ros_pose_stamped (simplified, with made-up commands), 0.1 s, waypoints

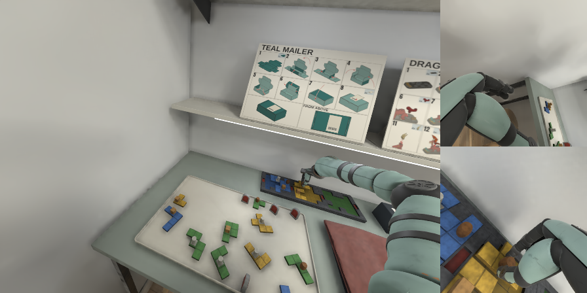R 416 -763 48, -1 1 -100, 65 -76 -2, 6, tips 13 25 105, 13 50 106, 6 37 56. L 164 295 115, 35 -92 15, -85 -24 47, 81, tips 13 10 103, 18 -89 104, 3 -90 105. Base. Head -33 18. Camera 194 -52 525, 71 -51 -49, -52 -84 12
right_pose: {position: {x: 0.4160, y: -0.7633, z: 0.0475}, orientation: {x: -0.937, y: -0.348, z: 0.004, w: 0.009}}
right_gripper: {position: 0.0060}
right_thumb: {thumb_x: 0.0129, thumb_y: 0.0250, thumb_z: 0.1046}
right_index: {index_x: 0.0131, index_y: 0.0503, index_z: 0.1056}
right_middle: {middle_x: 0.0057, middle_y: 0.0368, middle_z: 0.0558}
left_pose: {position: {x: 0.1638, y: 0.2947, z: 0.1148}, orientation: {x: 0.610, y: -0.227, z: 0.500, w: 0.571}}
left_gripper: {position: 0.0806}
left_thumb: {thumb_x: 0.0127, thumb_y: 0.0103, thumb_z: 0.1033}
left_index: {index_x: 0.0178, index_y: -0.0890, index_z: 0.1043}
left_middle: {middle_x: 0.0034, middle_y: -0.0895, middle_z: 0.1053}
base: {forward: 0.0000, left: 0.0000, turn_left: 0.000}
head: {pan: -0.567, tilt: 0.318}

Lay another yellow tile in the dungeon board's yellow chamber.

right_pose: {position: {x: 0.4160, y: -0.7635, z: 0.0476}, orientation: {x: -0.937, y: -0.348, z: 0.004, w: 0.009}}
right_gripper: {position: 0.0000}
right_thumb: {thumb_x: 0.0127, thumb_y: 0.0318, thumb_z: 0.1027}
right_index: {index_x: 0.0139, index_y: 0.0448, index_z: 0.1036}
right_middle: {middle_x: 0.0056, middle_y: 0.0367, middle_z: 0.0564}
left_pose: {position: {x: 0.1638, y: 0.2945, z: 0.1147}, orientation: {x: 0.608, y: -0.234, z: 0.497, w: 0.573}}
base: {forward: 0.0000, left: 0.0001, turn_left: 0.000}
head: {pan: -0.562, tilt: 0.320}
